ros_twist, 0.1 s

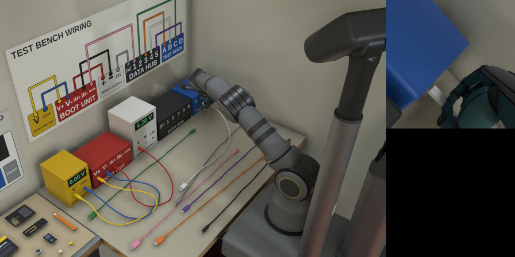R 560 -291 35, 3 -3 -100, 8 -100 3, 0, tips 16 34 90, 16 45 91, 5 37 53. Base. Camera -228 869 995, 48 -64 -61, -79 -61 2

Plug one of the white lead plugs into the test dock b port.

twist: {linear: {x: 0.017, y: -0.003, z: 0.003}, angular: {x: 0.00, y: 0.00, z: 0.00}}
gripper: {position: 0.000}
thumb: {thumb_x: 0.000, thumb_y: 0.000, thumb_z: 0.000}
index: {index_x: 0.000, index_y: 0.000, index_z: 0.000}
middle: {middle_x: 0.000, middle_y: 0.000, middle_z: 0.000}
cmd_vel: {linear: {x: 0.000, y: 0.000}, angular: {z: 0.00}}
